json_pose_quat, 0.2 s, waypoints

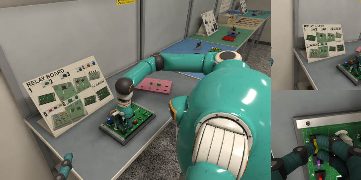R 386 69 72, 6 0 -100, 96 -26 6, 0, tips 0 -9 145, 12 8 146, -12 8 146. L 349 479 326, 76 -64 -7, -64 -77 6, 126, tips 0 75 145, 12 -74 147, -12 -74 147. Base. Camera 61 555 664, 40 -74 -55, -88 -47 -1
{"right": {"position": [0.386, 0.069, 0.072], "rotation": [0.021, 0.793, 0.608, 0.023], "gripper": 0.000, "thumb": [0.000, -0.009, 0.145], "index": [0.012, 0.008, 0.146], "middle": [-0.012, 0.008, 0.146]}, "left": {"position": [0.349, 0.479, 0.326], "rotation": [0.251, 0.694, -0.232, 0.634], "gripper": 0.126, "thumb": [0.000, 0.075, 0.145], "index": [0.012, -0.074, 0.147], "middle": [-0.012, -0.074, 0.147]}, "base": [0.000, 0.000, 0.000]}

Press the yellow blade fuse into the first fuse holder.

{"right": {"position": [0.388, 0.069, 0.067], "rotation": [0.020, 0.789, 0.613, 0.030], "thumb": [0.000, -0.002, 0.142], "index": [0.012, 0.002, 0.144], "middle": [-0.012, 0.003, 0.143]}, "left": {"rotation": [0.252, 0.695, -0.229, 0.634]}, "base": [0.000, 0.000, -0.001]}
